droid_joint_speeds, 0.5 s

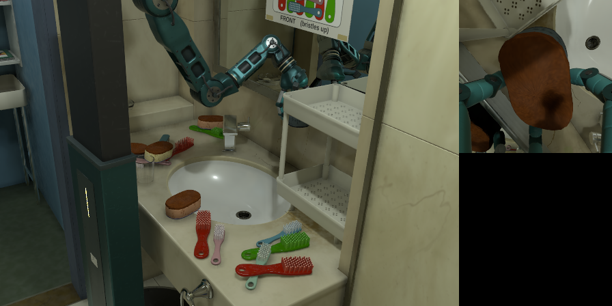R joints 7 23 101 -41 -91 -130, 535 -149 262, 13 -14 -98, -34 92 -18, 80, tips 0 -44 153, 44 25 153, -43 25 152. Torso joints 823. Base. Camera -634 -1218 855, 57 70 -43, 78 -62 3

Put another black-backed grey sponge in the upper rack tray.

[-0.04, 0.40, 0.14, -0.43, -0.49, -0.21, 0.56, 0.000, 0.000, 0.000, 0.000, 0.000, 0.000, -0.002, 0.002, 0.001, 0.000, 0.000, 0.000, 0.000]
